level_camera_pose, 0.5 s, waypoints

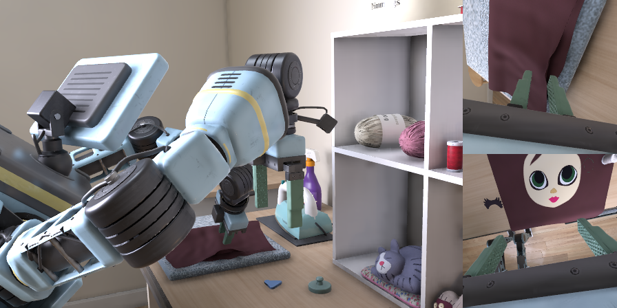R 63 225 761, 0 100 0, 35 0 -94, 110. L -34 430 1242, -19 81 55, 29 59 -76, 26. Camera 523, -1 17 98, 100 4 0
R516556440500600500535500406110 L491607561481581555529559424026

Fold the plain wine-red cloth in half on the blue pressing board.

L492600560487592538533540414026
